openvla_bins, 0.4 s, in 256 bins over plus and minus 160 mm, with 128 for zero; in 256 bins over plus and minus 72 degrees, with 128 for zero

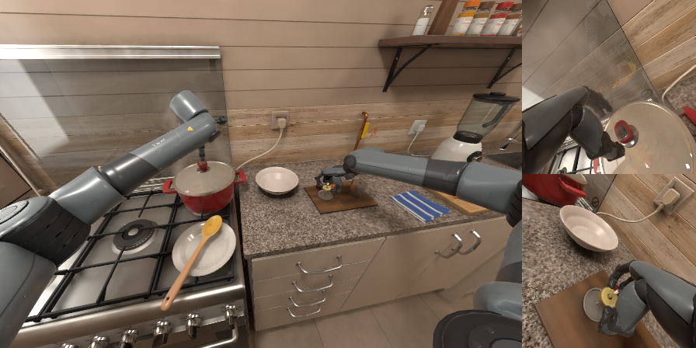R 283 65 745, 0 83 56, -57 -46 68, 18, tips 17 23 107, 26 69 109, 6 45 63, -14 43 56. L -228 -85 650, -6 76 64, 44 60 -67, 62, tips 17 -7 124, 27 -86 125, 6 -86 125, -16 -86 121. Base. Head -15 34. Camera 520, 0 -83 -56

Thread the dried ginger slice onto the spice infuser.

128 144 139 128 128 128 39 127 125 129 129 131 129 128 128 128 128 128 128 128 128 128 128 128 128 165 128 128 128 128 128 128 128 128 128 128 128 128 128 128 128 128 128
